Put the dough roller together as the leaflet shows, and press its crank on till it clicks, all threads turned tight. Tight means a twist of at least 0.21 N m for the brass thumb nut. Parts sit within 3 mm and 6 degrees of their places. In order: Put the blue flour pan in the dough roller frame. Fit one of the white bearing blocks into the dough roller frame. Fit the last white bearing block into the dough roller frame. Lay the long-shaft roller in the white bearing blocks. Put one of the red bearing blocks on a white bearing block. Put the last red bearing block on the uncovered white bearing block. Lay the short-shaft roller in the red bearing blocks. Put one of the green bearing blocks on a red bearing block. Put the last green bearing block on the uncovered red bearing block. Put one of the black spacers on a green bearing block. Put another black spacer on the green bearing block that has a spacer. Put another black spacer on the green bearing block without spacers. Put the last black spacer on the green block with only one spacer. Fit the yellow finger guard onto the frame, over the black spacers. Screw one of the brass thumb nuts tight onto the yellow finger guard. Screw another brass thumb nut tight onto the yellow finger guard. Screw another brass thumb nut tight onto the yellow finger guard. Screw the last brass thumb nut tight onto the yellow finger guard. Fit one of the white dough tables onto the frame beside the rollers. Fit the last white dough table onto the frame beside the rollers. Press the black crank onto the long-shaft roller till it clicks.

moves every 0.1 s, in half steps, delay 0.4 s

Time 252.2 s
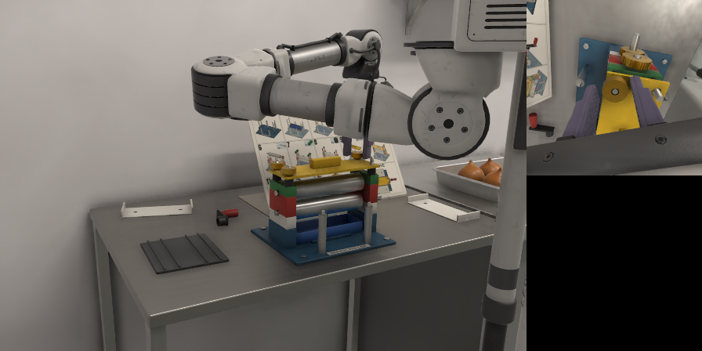C514 R551559520500600500579500439037e483516464

R500500500500384500500e505462490
R502500499500384500500
R500498500501384502500e507458491
R500498500501384502500
R500500500500384500500e508456488
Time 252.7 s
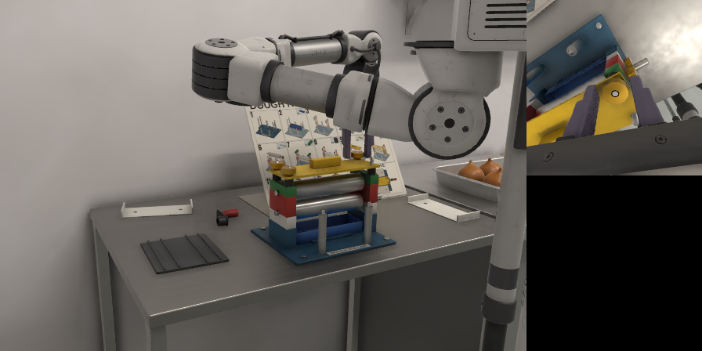C514 R551559520500600499596501528037e483508462

R500500500500384500500
R500500500500384500500e501492497
R500500500500384500500
R500500500500384500500e498506501
R498500501501384502500
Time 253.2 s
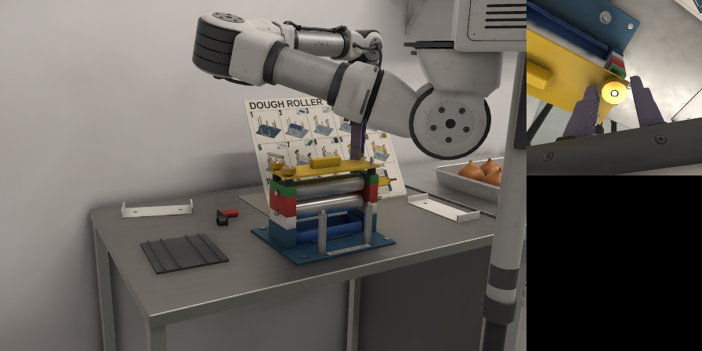C514 R551559520499600499524501597037e485498459

R500500500501386502500e498504501
R500500500500384500500e498504501
R500500500502384499500e501496497
R500500500500384500500e497504499
R502500499500384500500
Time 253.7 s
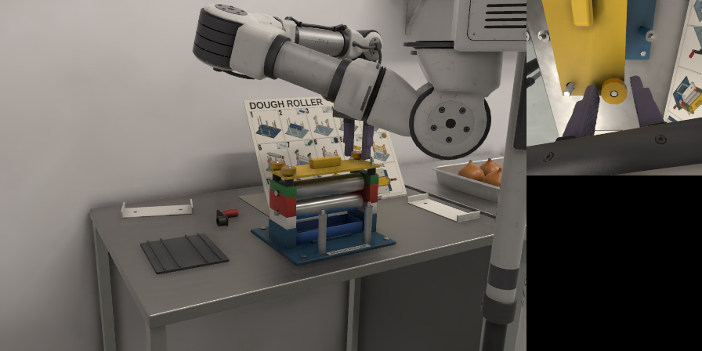C514 R551559520500600499428500569037e486496459

R500500500500384500500e501502502
R498500501501384502500e502494499
R500500500500384500500e496512501
R500500500500384500500
R500500500500386500500e498504501
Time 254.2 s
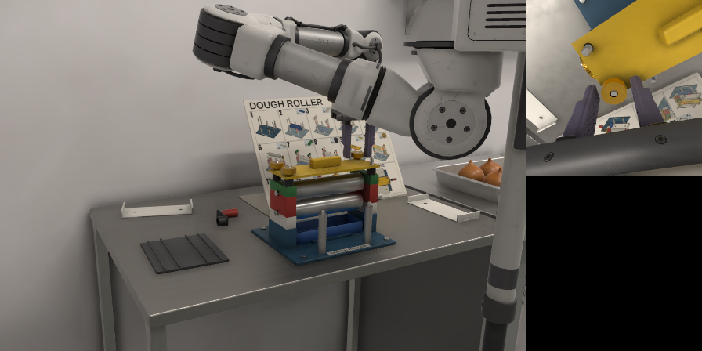C514 R551559520500600499404500472037e486496459

R500500500501392502500e499504503
R500500500502430499500
hold
R500498500500496500500
R502500499
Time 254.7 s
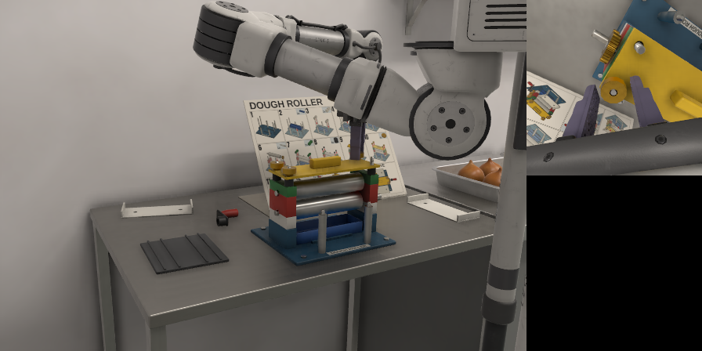C514 R551559520499600499476499403037e486496459

hold
R500500500500502500463
R500500500500504500500
R500500500500506500500
R500500500500506500500
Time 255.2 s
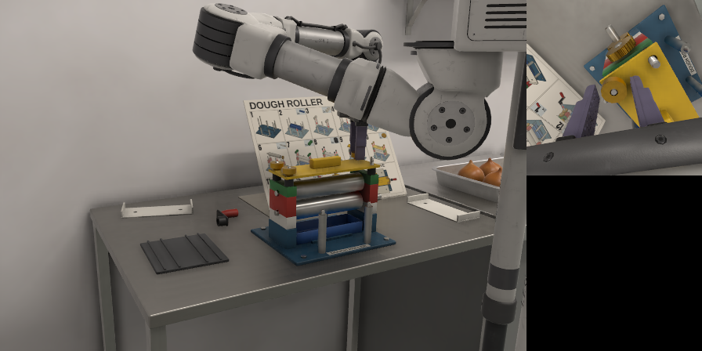C514 R551559520499600499507500400037e486496459

R500500500500514500500
R500500500500552500500
R500500500500590500500
R499500498500610500500
R499500498498616501500e493536509
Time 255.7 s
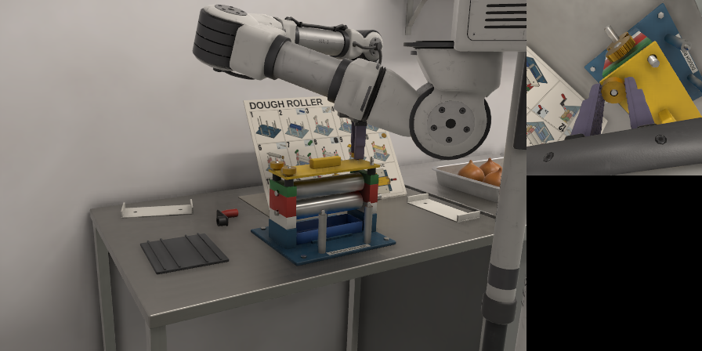C514 R551559520499600500504500400025e486496459

R499500498498616501500
R499500498498616501500
R499500498498616501500e495536508
R499500498498616501500
R499500498498616501500e499528509
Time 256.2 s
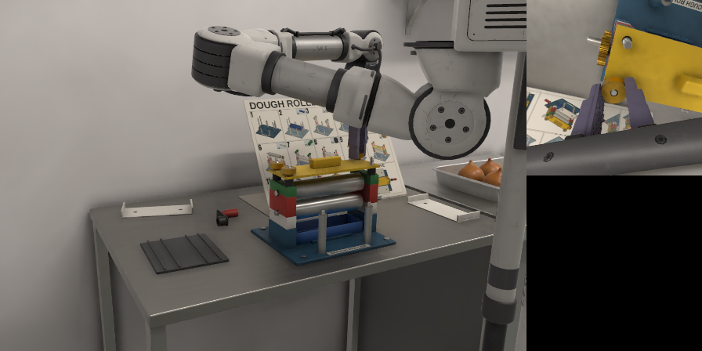C514 R551559520499600500434500425025e484505461

R499500498498616501500e500498500
R497500499498616501500e502490499
R497500497498616501500
R497500497498616501500e503494501
R497500499498616501500e502486499
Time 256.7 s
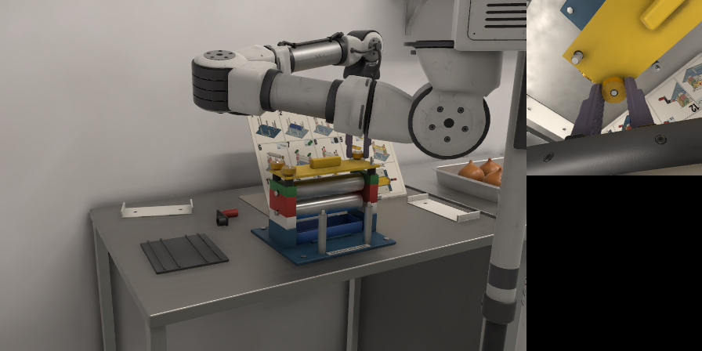C514 R552559520500600500402500520025e483514464

R497500499498616501500
R497500499498616501500e501504504
R497500499498616501500e502486499
R497500499498616501500
R497500499498616501500e500498500
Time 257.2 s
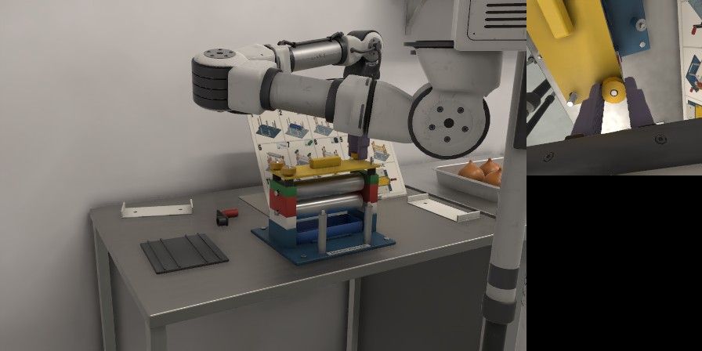C514 R552559520500600500468500595025e483513463

R497498499500616500500e501490497
R497498499500616500500e500502500
R497498499500616500500e503496501
R498498501500616500500e501486497
R498498501500616500500
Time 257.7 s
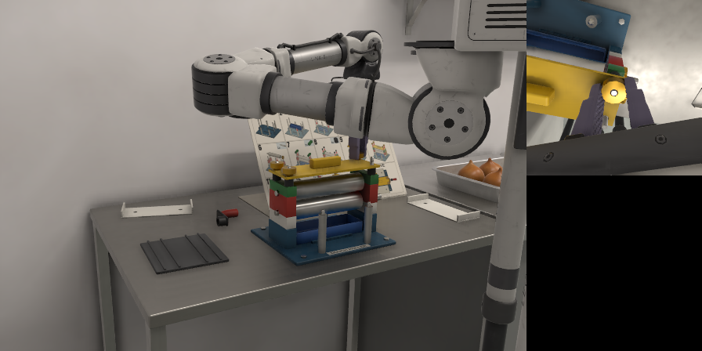C514 R552559520500600500567500575025e483515464

R498498501500616500500e500522506
R498498501500608500500
R498498501500570500500
hold
R498498501500504500500
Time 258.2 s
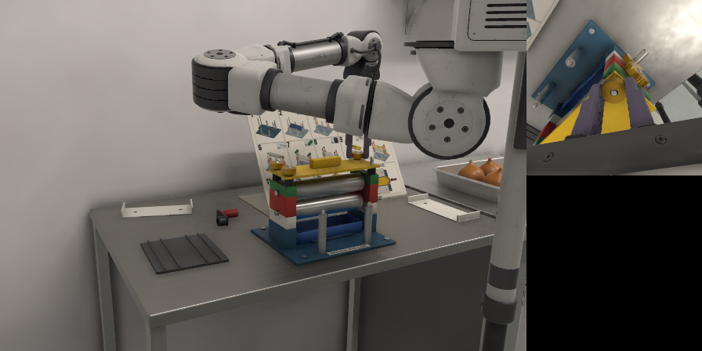C514 R552559520500600500598500479025e483515464

hold
R498498501500500500512
R498498501500496500500
R498498501500492500500
R498500501500492500500
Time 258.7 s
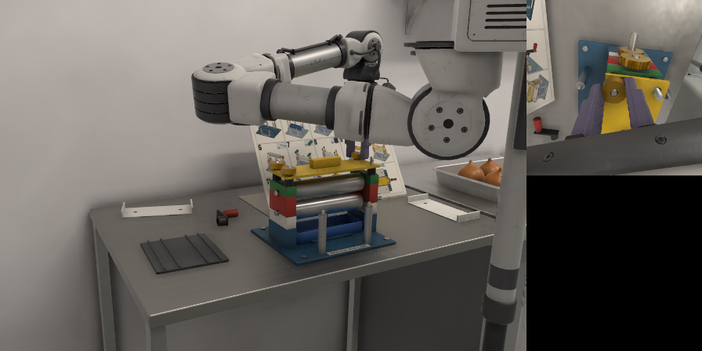C514 R551559520500600500574500433025e483519465

R500500500500484500500e499490496
R502502499500448500500
R502500499500410500500e499472492
R500500500500390500500
R500500500500384500500e500464489
R500500500500384500500
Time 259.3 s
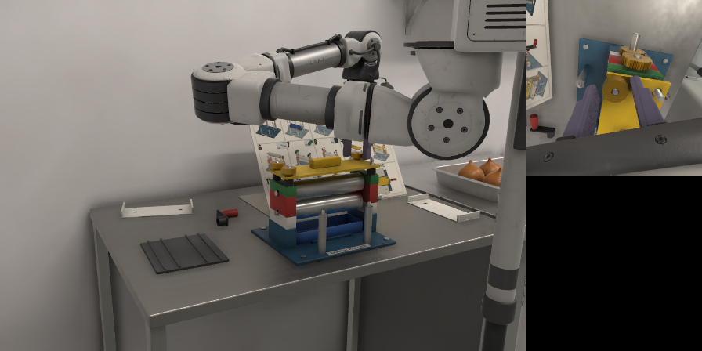C514 R551559520500600500579500438037e483518464

R500500500500384500500e502462489
R500500500500384500500
R500500500500384500500e504460488
R500500500501384502500
R500498500501384502500e509456490
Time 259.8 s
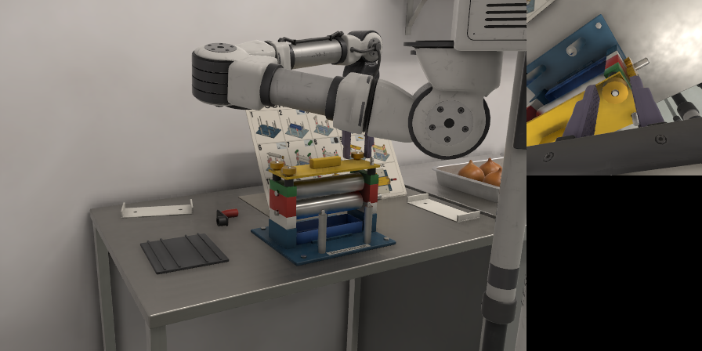C514 R551559520500600499596501527037e483510462

R500498500500384500500
R500500500500384500500
R500500500500384500500e501490497
R500500500500386500500
R500500500500386500500e498506501
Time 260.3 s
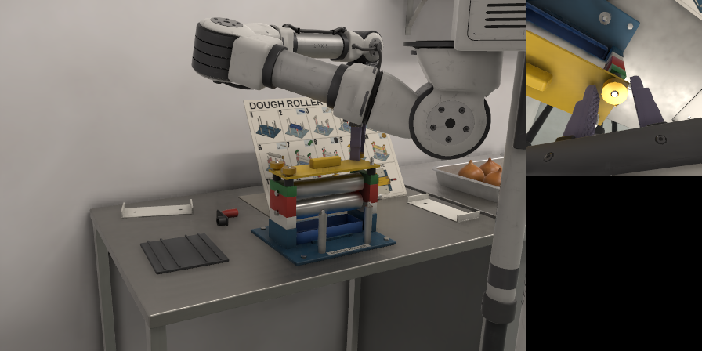C514 R551559520499600499525501597037e485500460

R500500500501384502500
R500500500501384502500e501500502
R500500500500384500500e500500500
R500500500502384499500e496512500
R500500500502384499500e497506499
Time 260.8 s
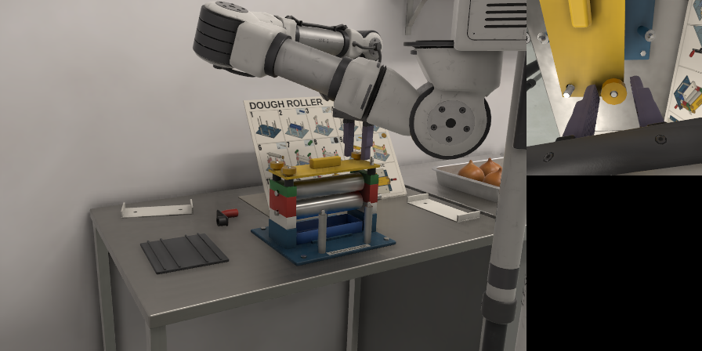C514 R551559520500600499429500570037e486496459

R500500500500384500500e499498498
R500500500500384500500e501502502
R500500500500384500500
R500500500500384500500e498504501
R500500500500384500500
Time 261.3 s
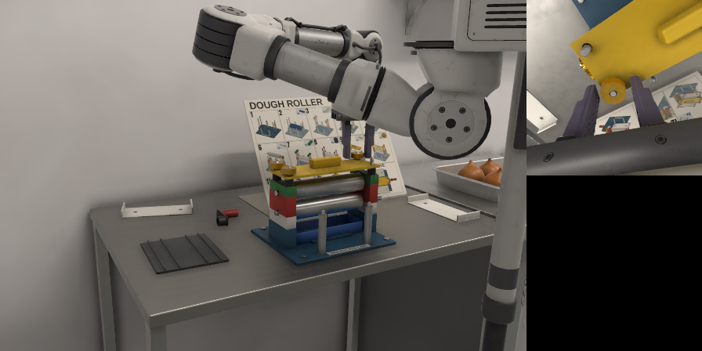C514 R551559520500600500404500473037e485497459

R500500500500392500500
R500500500500430500500
hold
R500500500500496500500
hold
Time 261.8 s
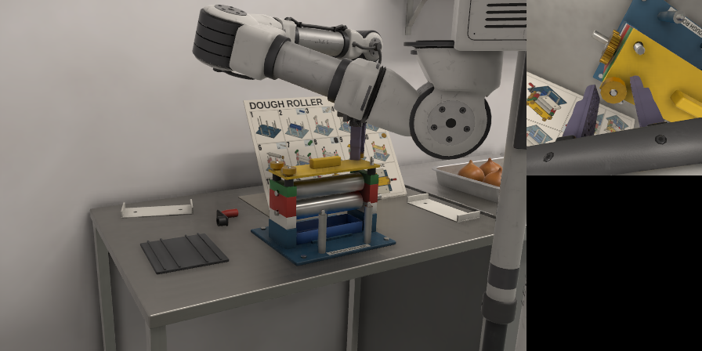C514 R551559520500600499475499403037e486496459

R500500500500502500463
R500500500500504500500
R500500500500506500500
R500500500500508500500
R500500500500514500500
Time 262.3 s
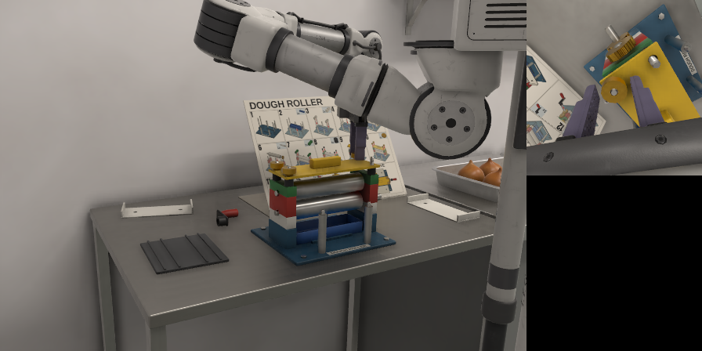C514 R551559520500600499506499400037e487493458

R500500500500552500500
R500500500500596500500
R500500500500618500500
R499500498500622500500e493542511
R499500498500622500500
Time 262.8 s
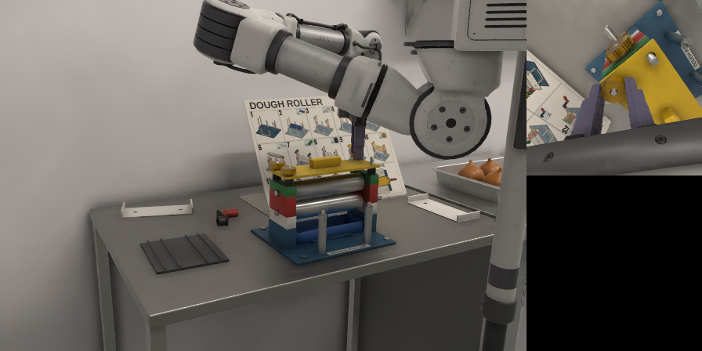C514 R551559520500600499495499400025e486494458

R499500498500622500500
R499500498498622501500e495536510
R499500498498622501500
R499500496498622501500e496534508
R499500496498622501500e499530509
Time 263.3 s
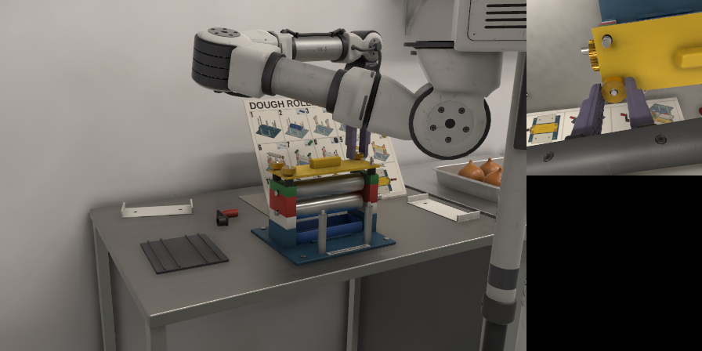C514 R551559520499600500411499455025e484505461

R497500497498624501500e499498498
R497500497498624501500e499494496
R497500497498622501500e500502500
R497500497498622501500e499492496
R497500497498622501500e499494498
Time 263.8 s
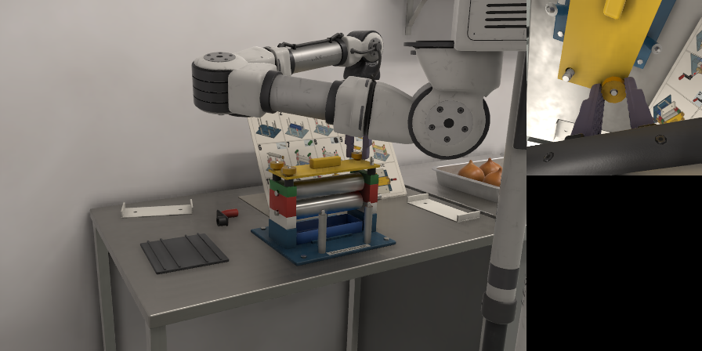C514 R552559520500600500420500560025e483515464

R496500500498614501500
R496500500498574501500
hold
hold
hold
